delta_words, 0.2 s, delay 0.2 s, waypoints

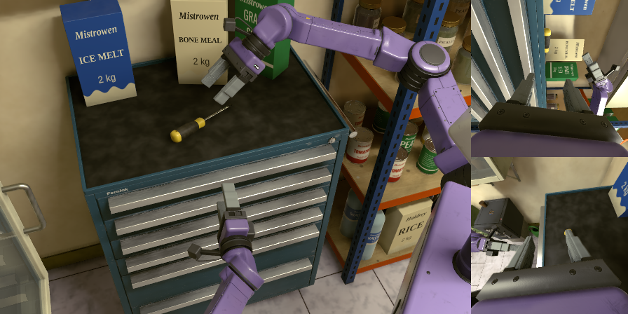R -47 740 918, -69 64 -34, -44 1 90, 62. L -20 907 730, -17 -3 99, 18 -98 0, 58. Camera 1866, 0 73 69, 100 0 0

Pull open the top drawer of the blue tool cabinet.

R left 40 down 50 away 30 tipaway 7 ccw 5 tipright 5 L right 10 down 60 away 70 ccw 4 tipright 9
